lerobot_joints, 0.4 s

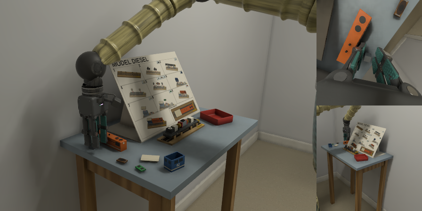R joints 107 18 51 92 -72 -57 62, 775 -6 37, 0 -1 -100, -1 100 -1, 29. Torso joints 672. Camera 268 616 395, 40 -86 -30, -90 -43 1
{"j1.pos": 106.6, "j2.pos": 17.7, "j3.pos": 50.8, "j4.pos": 91.7, "j5.pos": -72.2, "j6.pos": -57.4, "j7.pos": 62.3, "grip.pos": 26, "t1.pos": 671.6}

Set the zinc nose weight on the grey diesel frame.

{"j1.pos": 105.7, "j2.pos": 17.6, "j3.pos": 50.9, "j4.pos": 91.4, "j5.pos": -73.0, "j6.pos": -57.0, "j7.pos": 62.6, "grip.pos": 26, "t1.pos": 672.3}
